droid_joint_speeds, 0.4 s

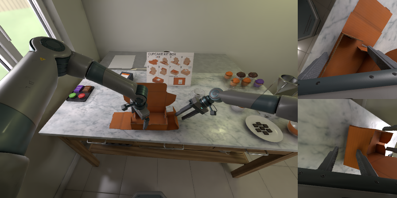R joints 76 52 -103 91 124 -46 16, 600 -211 951, 0 66 -75, 1 75 66, 58. L joints 99 15 -126 107 80 -61 41, 562 68 966, 14 9 -99, 79 59 17, 128. Torso joints 847. Base. Camera 135 -2 1576, 71 1 -70, 1 -100 0

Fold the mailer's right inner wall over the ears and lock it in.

[0.06, -0.15, 0.02, 0.16, -0.05, 0.16, 0.29, 0.55, 0.00, 0.00, 0.00, 0.00, 0.00, 0.00, 0.00, 0.00, 0.002, 0.000, 0.000, 0.000]
